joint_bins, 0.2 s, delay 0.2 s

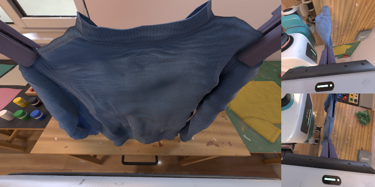R joints 152 55 -98 112 -32 91 -22, 272 -138 1241, 6 40 -91, 100 0 7, 2. L joints 102 56 -38 117 136 -102 -6, 270 152 1240, 6 -58 -81, 100 1 7, 3. Torso joints 343. Base. Camera 146 1 1307, 63 1 -77, 1 -100 0

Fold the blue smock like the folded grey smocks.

121 129 125 139 117 121 128 0 111 136 128 139 120 136 118 10 128 128 128 128
